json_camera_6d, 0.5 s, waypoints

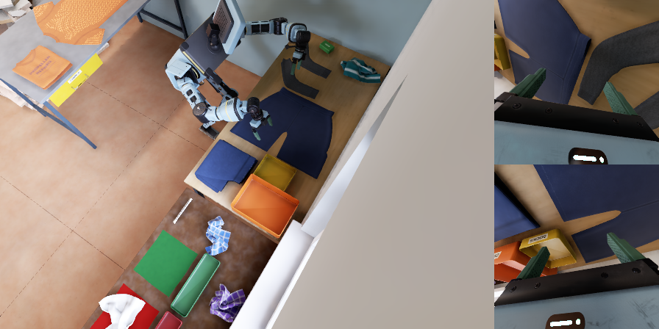R 103 -198 1783, 34 57 75, 61 -73 29, 110. L 314 -612 1952, -12 78 62, 43 -52 74, 110. Base. Camera 1725, -3 -39 -92
{"right": {"position": [0.103, -0.198, 1.783], "rotation": [-0.712, -0.361, 0.602, 0.615, -0.735, 0.286], "gripper": 0.110}, "left": {"position": [0.314, -0.612, 1.952], "rotation": [-0.893, -0.356, 0.274, 0.433, -0.521, 0.735], "gripper": 0.110}, "base": [0.000, 0.000, 0.000]}

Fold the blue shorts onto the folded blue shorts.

{"right": {"position": [0.103, -0.199, 1.783], "rotation": [-0.712, -0.361, 0.602, 0.615, -0.735, 0.286], "gripper": 0.110}, "left": {"position": [0.305, -0.572, 1.941], "rotation": [-0.800, -0.441, 0.407, 0.588, -0.710, 0.387], "gripper": 0.110}, "base": [0.000, 0.000, 0.000]}
